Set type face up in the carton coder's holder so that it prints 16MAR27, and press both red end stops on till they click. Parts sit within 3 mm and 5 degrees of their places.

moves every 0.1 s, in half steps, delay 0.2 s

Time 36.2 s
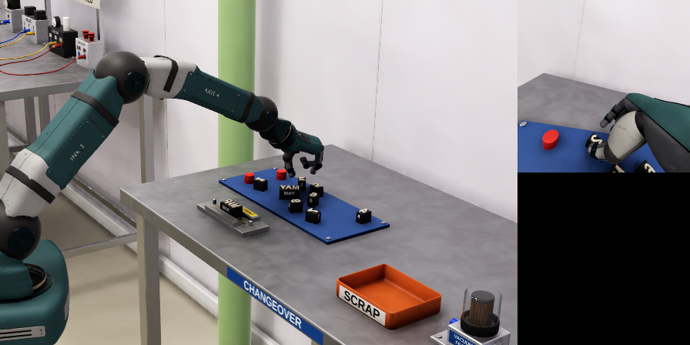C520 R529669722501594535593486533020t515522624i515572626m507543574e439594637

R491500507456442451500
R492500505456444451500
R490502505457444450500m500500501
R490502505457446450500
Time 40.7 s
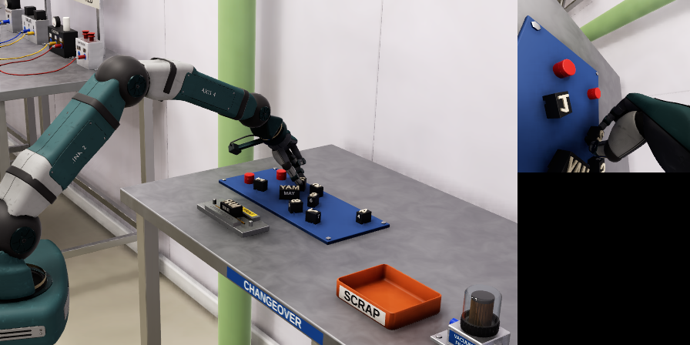C520 R527674723540591487530500595013t515526624i515565626m507544568e440599643

R509500499517542530500
R507500498517542528500t502506499
R505502498520544527500
R505500498523544524500
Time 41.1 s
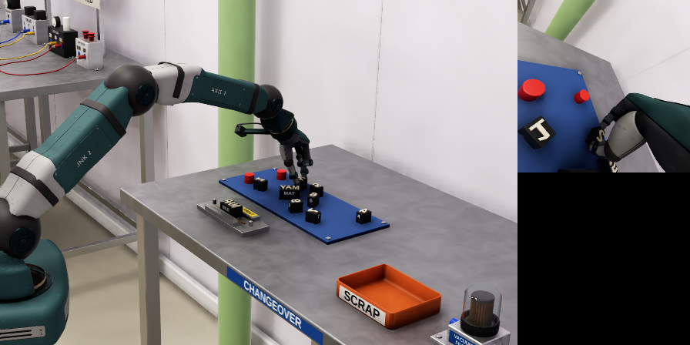C520 R528674723512599491560500580014t515526624i516565626m507544568e443603644

R506500496524544522500
R506500496523542519500
R504502495521536517500
R501502496515526510500
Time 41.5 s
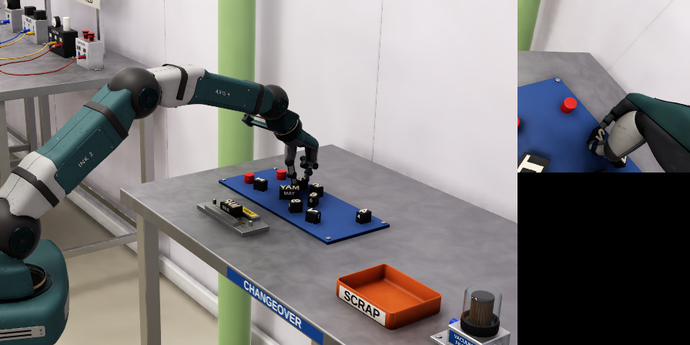C520 R528674723495600506582500557012t516527624i516564626m507544568e444603643

hold
R503500499502504501500
hold
R500500500500500500500
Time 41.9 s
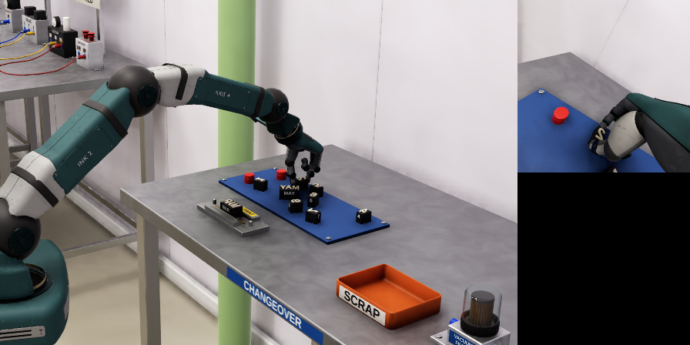C520 R528674723492599514588500548013t516527624i516564626m507544568e444602642

hold
hold
hold
R500492500t501509498i501491497m500500499
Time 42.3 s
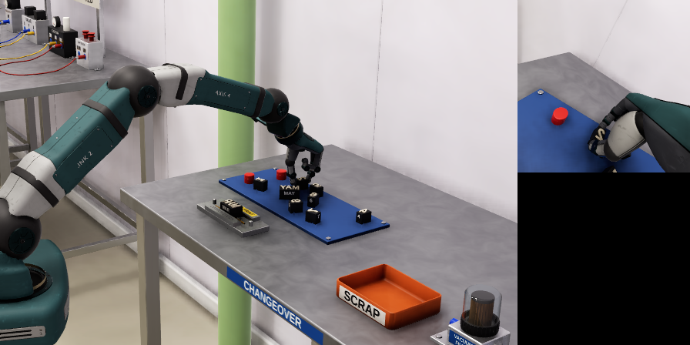C520 R528674723492599514588500547013t516526624i515565626m507544568e444602642

R500480500t501514497i502487496m500500498
R497460497i502486496m500500497
R492446493t501515496
R477446481m500500497
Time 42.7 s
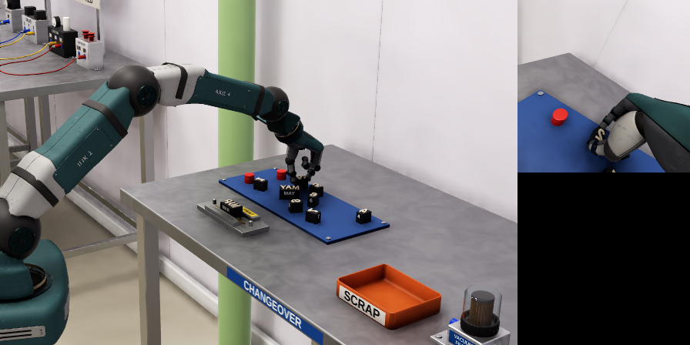C520 R528670723492599514588500548013t516527625i516564626m507544566e443601642

R463458469498498499500
R443472453498496499500
R430488442496494499500
R422498436496494499500
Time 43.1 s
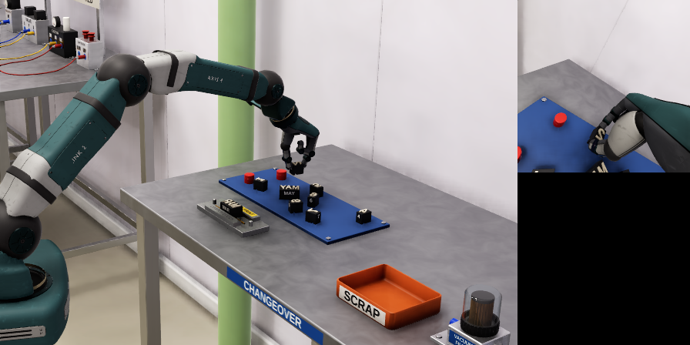C520 R521662717493599514587500549012t516527624i516565626m507544563e436591636

R420500434496494499500
R418502433496494499500
R418504433496494499500
R418508435
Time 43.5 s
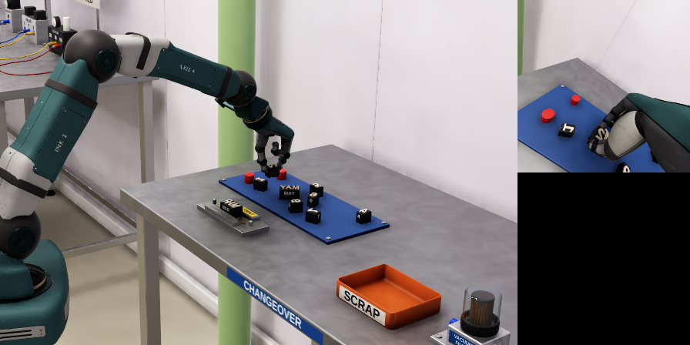C520 R507661705494599512586499552012t516527624i516565626m507544563e423579625

R422512436496496499500
R431514444496494499500
R442512455
R464510471497498501500
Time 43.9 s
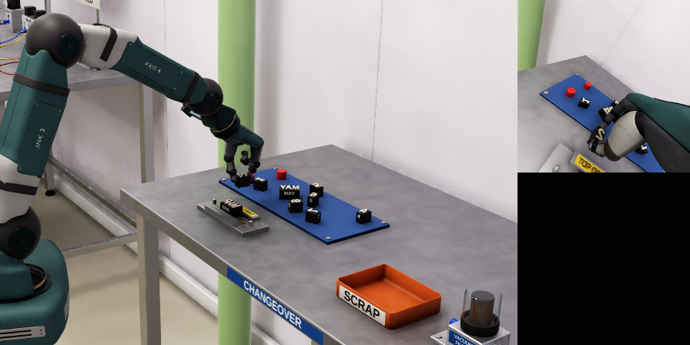C520 R490663692495599511584498555012t516527624i516565626m507544563e410573614

R480506484
hold
R498500499t500513497i502485496m500501500
hold
